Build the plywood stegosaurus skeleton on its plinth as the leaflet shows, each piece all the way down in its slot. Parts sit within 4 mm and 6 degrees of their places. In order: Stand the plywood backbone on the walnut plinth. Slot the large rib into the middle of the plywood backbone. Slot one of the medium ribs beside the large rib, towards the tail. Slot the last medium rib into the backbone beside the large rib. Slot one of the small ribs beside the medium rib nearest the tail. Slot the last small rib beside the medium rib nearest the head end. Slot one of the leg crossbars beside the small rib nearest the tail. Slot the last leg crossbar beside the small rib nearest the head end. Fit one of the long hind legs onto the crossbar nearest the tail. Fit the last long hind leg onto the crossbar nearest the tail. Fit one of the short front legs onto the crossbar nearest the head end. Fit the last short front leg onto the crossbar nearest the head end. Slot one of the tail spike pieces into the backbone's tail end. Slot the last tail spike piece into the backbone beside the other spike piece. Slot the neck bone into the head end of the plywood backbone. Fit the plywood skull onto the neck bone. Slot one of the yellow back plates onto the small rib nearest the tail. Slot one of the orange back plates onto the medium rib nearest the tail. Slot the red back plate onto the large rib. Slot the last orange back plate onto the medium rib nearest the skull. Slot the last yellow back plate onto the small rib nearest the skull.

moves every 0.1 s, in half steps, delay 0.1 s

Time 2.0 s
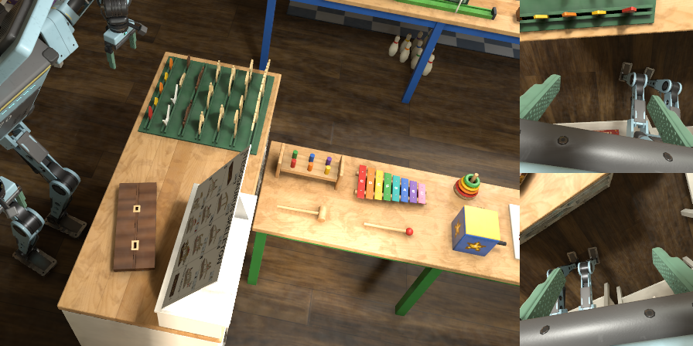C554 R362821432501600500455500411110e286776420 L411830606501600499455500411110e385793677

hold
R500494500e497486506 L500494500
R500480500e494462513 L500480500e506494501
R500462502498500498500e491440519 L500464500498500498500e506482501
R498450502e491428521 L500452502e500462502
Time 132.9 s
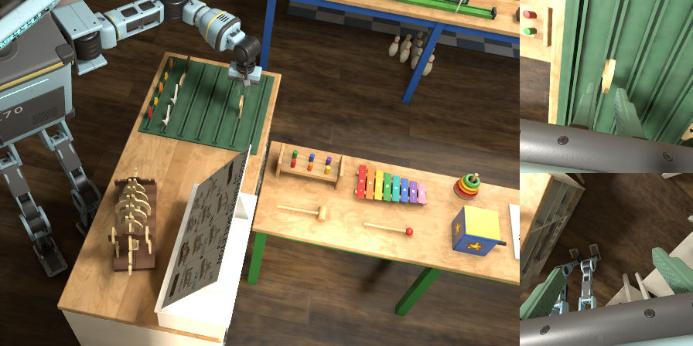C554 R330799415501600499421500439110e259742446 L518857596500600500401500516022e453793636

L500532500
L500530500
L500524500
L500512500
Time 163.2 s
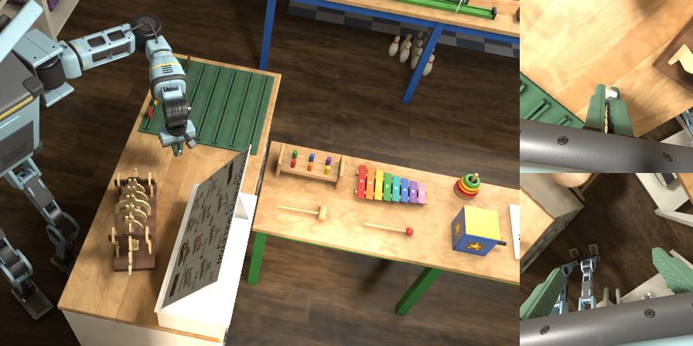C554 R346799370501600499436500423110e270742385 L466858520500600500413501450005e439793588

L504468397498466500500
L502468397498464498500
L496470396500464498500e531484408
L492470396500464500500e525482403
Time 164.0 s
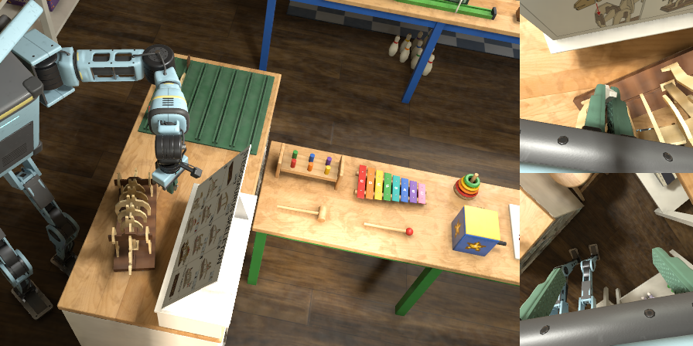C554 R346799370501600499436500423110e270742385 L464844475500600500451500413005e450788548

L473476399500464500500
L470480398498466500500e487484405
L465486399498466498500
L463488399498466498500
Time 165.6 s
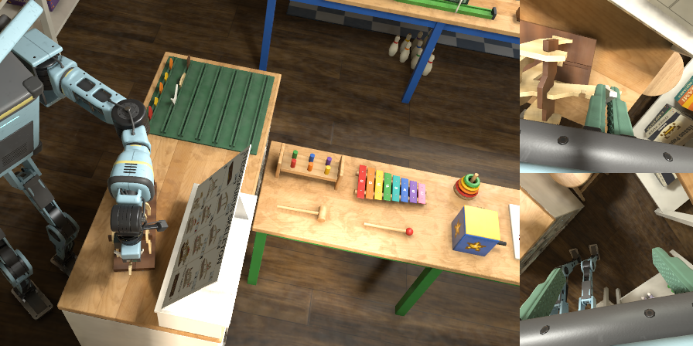C554 R346799370501600499436500423110e270742385 L445849423500600500511500401005e436791500

L500500498
L495502493
L491502491
hold
hold
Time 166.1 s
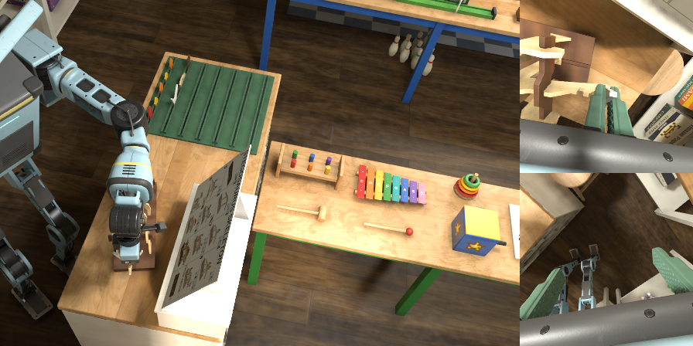C554 R346799370501600499436500423110e270742385 L444849422500600500511500401005e435791498

L500500500
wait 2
L498506500500500502500
L498510500497500504500
L500516500
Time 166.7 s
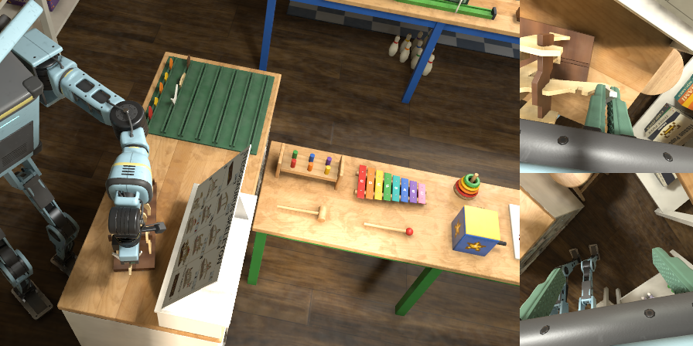C554 R346799370501600499436500423110e270742385 L443850422499600500511500401005e435792498

L500520500
L500524500
L500524500
L500524500
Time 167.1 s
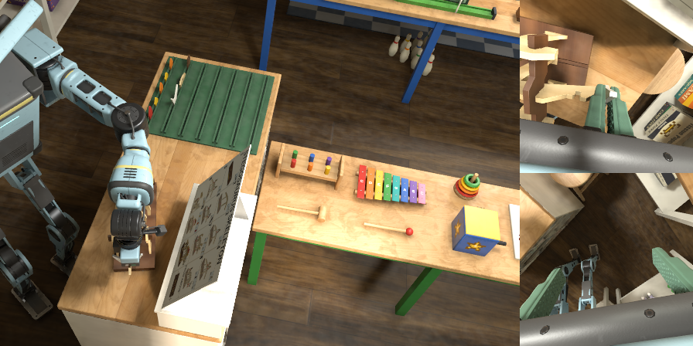C554 R346799370501600499436500423110e270742385 L443854422499600499511499401005e435795498

L500520500
L500512500
hold
hold
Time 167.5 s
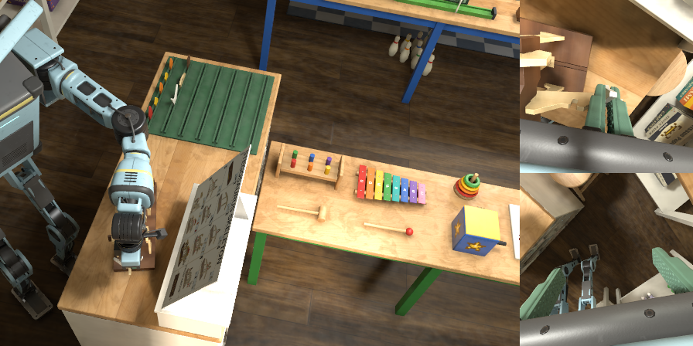C554 R346799370501600499436500423110e270742385 L443858422499600499511499401005e435796498

L500500500500502500517
hold
hold
hold
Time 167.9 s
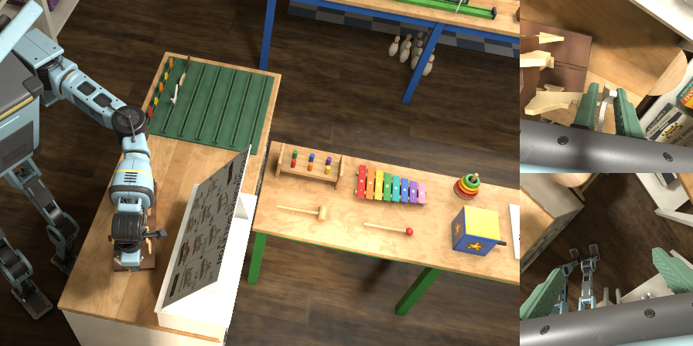C554 R346799370501600499436500423110e270742385 L443858422499600499510499400022e435796498

L500498500
L500484500e500484498
L500464500
L500444500
L500436502500498500500
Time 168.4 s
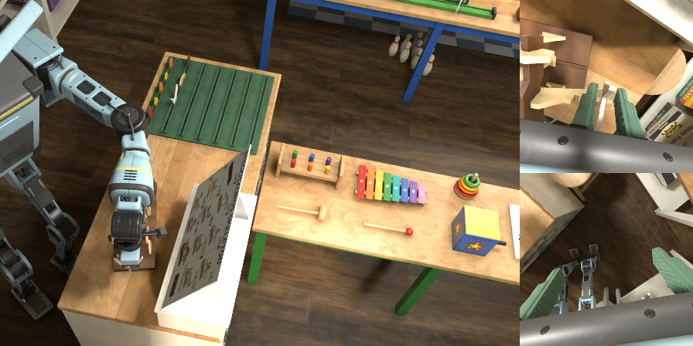C554 R346799370501600499436500423110e270742385 L443853422499600499510499400022e436792499

L503442509502496500500
L507458521502496500500
L514474551500490500500
L521486582500484500500e545484584
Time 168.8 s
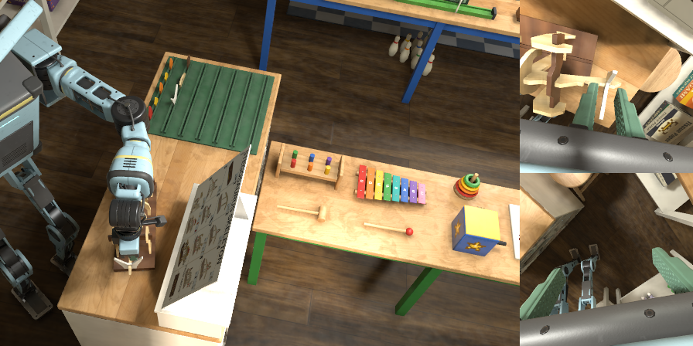C554 R346799370501600499436500423110e270742385 L444841425499600499512499401022e439787505

L527494599500480500500e545488598
L524500605500480500500e540496606
L522506607500480502500e533500609
L521510609502478502500e524500603
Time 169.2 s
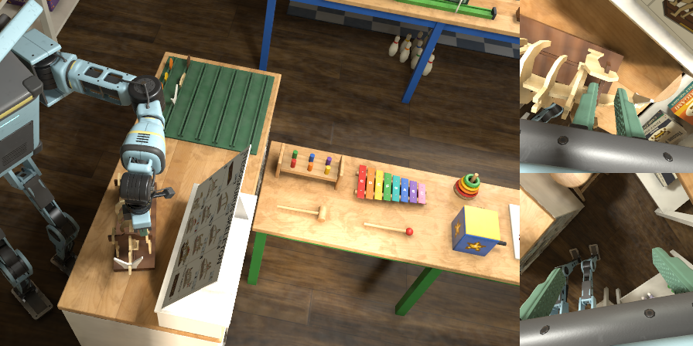C554 R347799370501600499436500423110e270742385 L449840447500600498527499404022e448785527

L522506607502478500500
L520510606502478500500
L517516608502480502500
L515514608500480500500
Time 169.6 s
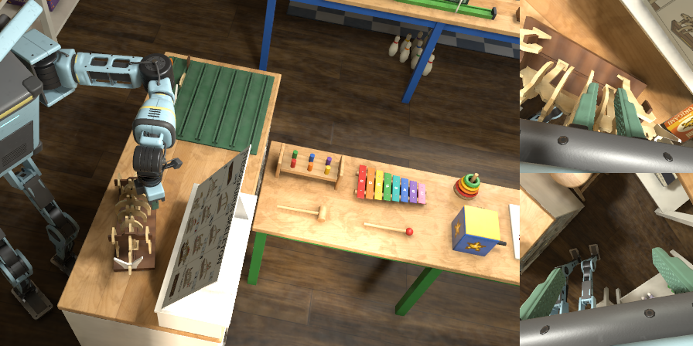C554 R346799370501600500436500423110e270742385 L454842470499600499542499409022e450787550

L513512607500478500500
L513514607502478500500
L511516607502480500500e473504597
L509516607502480500500
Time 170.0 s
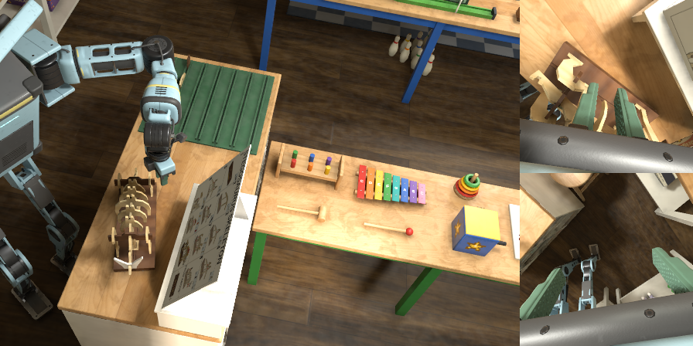C554 R346799370501600500436500423110e270741385 L457846494500600499556499417022e446789573

L510514605500478500500
L507518606502478502500
L507514606502480502500
L506514606500480500500
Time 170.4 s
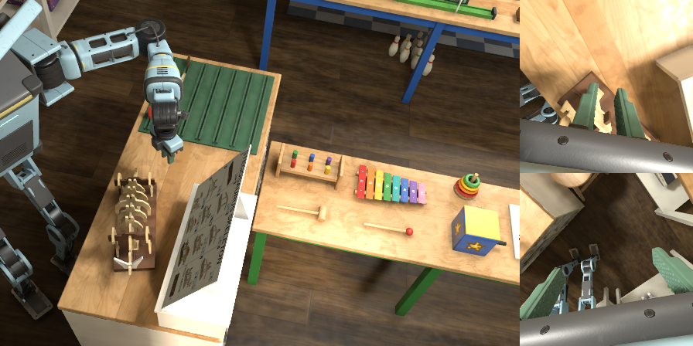C554 R346799370501600499436500423110e270741385 L459849518499600499569500428022e436791594

L504514606500480500500
L504514606502480500500
L501514608502478500500e429512568
L499516607500478500500e428512561
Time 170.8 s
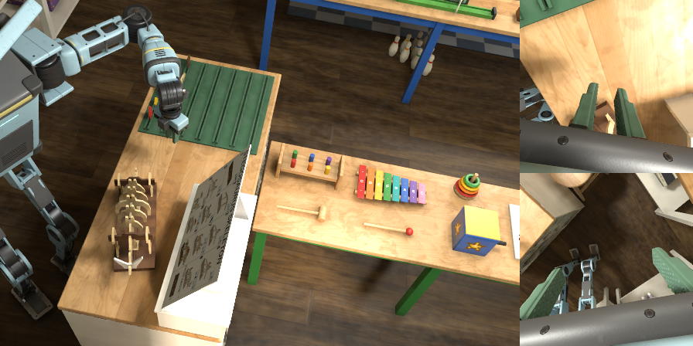C554 R346799370501600499436500423110e270741385 L460852541500600499579500439022e421793610

L499514607500480500500e425512555
L500512605500480498500e426508547
L495518607502478500500e427508541
L493516606502478500500
